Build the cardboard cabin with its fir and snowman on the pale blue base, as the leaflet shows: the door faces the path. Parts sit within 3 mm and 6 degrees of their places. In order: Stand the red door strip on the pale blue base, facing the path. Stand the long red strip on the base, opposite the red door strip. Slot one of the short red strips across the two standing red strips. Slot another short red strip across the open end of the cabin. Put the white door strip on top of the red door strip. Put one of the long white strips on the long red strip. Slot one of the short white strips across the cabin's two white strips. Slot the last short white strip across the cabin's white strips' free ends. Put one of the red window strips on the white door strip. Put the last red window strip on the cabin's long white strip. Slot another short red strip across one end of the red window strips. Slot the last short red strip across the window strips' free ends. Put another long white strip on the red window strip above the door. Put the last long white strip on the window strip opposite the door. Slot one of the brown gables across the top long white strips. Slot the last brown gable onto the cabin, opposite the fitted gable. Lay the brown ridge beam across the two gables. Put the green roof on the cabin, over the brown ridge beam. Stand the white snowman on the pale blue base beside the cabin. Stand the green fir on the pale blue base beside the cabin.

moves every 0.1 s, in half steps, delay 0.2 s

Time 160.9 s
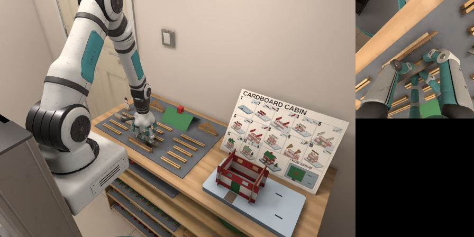C536 R459684466500600500561500579019t500484647i541487647m511515646r489515646l459487647e447528426

Rt500510499m496495500r503495500
Rm496494499r504494499
Rt500510498m495494498r504494499
Rm494492496r505493497
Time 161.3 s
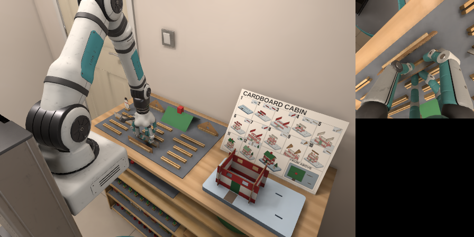C536 R459684466500600500561500580010t500491646i541487647m509512647r491512646l459487647e447528426

Rt500504498m494492495r505492496
Rt500505497m494492495r506492495
Rt500507496
Rt500509495
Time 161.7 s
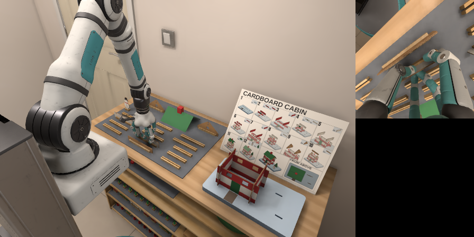C536 R459684466500600500561500580002t500493646i541487647m507508645r493508645l459487647e447528426

Rt500510495r505495496
Rt500511494
hold
hold
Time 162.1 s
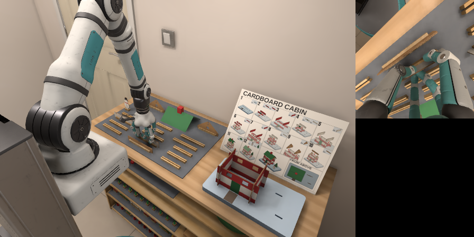C536 R459684466500600500561500580002t500494646i541487647m506508645r493508645l459487647e447528426

R500488496
R502474496
R502462496
R506456492
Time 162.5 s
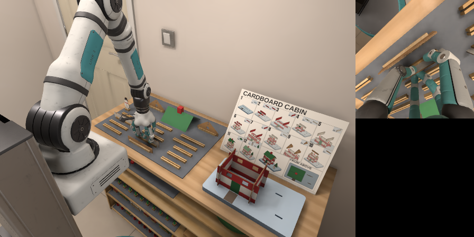C536 R459682466500600500561500580002t500494646i541487647m506509646r493509645l459487647e446526424

R525452477
R546450461
R563454445
R574460438
